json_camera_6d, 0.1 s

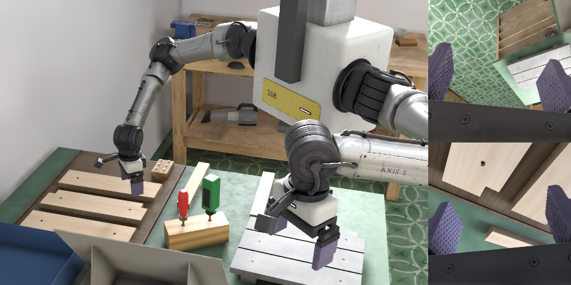R -268 134 1720, -1 87 49, -44 -45 78, 94. L 139 162 861, -2 87 50, -60 -41 69, 94. Base. Camera 1088, 2 -87 -50
{"right": {"position": [-0.268, 0.134, 1.720], "rotation": [-0.897, 0.210, -0.389, -0.442, -0.447, 0.778], "gripper": 0.094}, "left": {"position": [0.139, 0.162, 0.861], "rotation": [-0.802, 0.285, -0.525, -0.597, -0.407, 0.691], "gripper": 0.094}, "base": [0.000, 0.000, 0.000]}

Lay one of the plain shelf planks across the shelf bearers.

{"right": {"position": [-0.305, 0.144, 1.694], "rotation": [-0.955, 0.134, -0.266, -0.298, -0.477, 0.827], "gripper": 0.094}, "left": {"position": [0.140, 0.162, 0.861], "rotation": [-0.802, 0.285, -0.525, -0.597, -0.408, 0.691], "gripper": 0.094}, "base": [0.000, 0.000, 0.000]}
